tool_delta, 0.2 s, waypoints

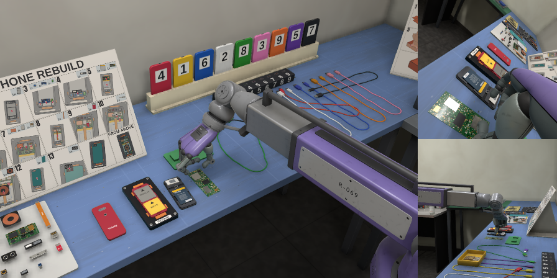R -9 816 861, -2 100 -1, -83 -2 -56, 23, tips 16 19 106, 16 77 106, 6 37 87, -8 32 78, -18 32 70. Base. Camera 851, 2 63 78, 100 -3 0

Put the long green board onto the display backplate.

R496484514500500500501t500500500i500500500m500499500r500500500l500500500 B500500500
